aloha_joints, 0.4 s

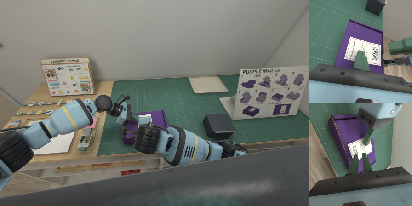R joints 44 13 -67 117 -1 -103 -22, 409 -17 130, 65 0 -76, 76 -1 65, 13. L joints 70 26 -81 75 112 -51 -61, 483 5 88, -9 -76 -65, -99 3 11, 0. Torso joints 507. Base. Camera 105 -12 630, 66 -10 -74, -16 -99 0
[1.223, 0.451, -1.414, 1.300, 1.949, -0.889, -1.068, 0.00, 0.774, 0.226, -1.163, 2.044, -0.011, -1.790, -0.385, 0.12, 0.507, 0.000, 0.000, 0.000]

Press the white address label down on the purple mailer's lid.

[1.223, 0.446, -1.425, 1.293, 1.939, -0.890, -1.063, 0.01, 0.785, 0.215, -1.157, 2.087, -0.008, -1.848, -0.391, 0.12, 0.506, 0.000, 0.000, 0.000]
